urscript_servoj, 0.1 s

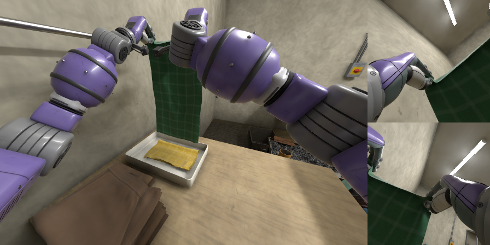R joints 133 6 -70 73 -11 -71 72, 722 31 525, 95 -12 -28, 27 -3 96, 0, tips 19 46 121, 22 56 126, 4 48 123, -12 47 121. L joints 118 29 -36 70 21 -29 29, 782 215 530, 95 -12 -28, -28 3 -96, 0, tips 17 -48 121, 22 -55 126, 4 -50 125, -12 -47 121. Torso joints 332. Base. Head 7 26. Camera 203 11 444, 89 11 -43, 12 -99 0
servoj([2.3271, 0.0968, -1.2176, 1.2728, -0.1903, -1.2317, 1.2501]) # right
rq_move(255) # right
set_thumb([0.019, 0.046, 0.121]) # right
set_index([0.022, 0.056, 0.126]) # right
set_middle([0.004, 0.048, 0.123]) # right
set_ring([-0.012, 0.047, 0.121]) # right
servoj([2.0530, 0.5055, -0.6329, 1.2137, 0.3664, -0.4982, 0.5141]) # left
rq_move(255) # left
set_thumb([0.017, -0.048, 0.121]) # left
set_index([0.022, -0.055, 0.126]) # left
set_middle([0.004, -0.050, 0.125]) # left
set_ring([-0.012, -0.047, 0.121]) # left
set_torso([0.332])
set_base([0.000, 0.000, 0.0000])
set_head([0.1212, 0.4488])

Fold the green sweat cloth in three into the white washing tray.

servoj([2.3099, 0.0917, -1.2166, 1.2524, -0.1921, -1.2188, 1.2583]) # right
set_thumb([0.019, 0.067, 0.110]) # right
set_index([0.019, 0.035, 0.117]) # right
set_middle([0.005, 0.045, 0.121]) # right
servoj([2.0407, 0.4934, -0.6333, 1.1883, 0.3583, -0.4766, 0.5127]) # left
set_thumb([0.019, -0.068, 0.110]) # left
set_index([0.019, -0.034, 0.117]) # left
set_middle([0.005, -0.043, 0.120]) # left
set_ring([-0.012, -0.048, 0.121]) # left
set_base([0.000, 0.000, 0.0001])
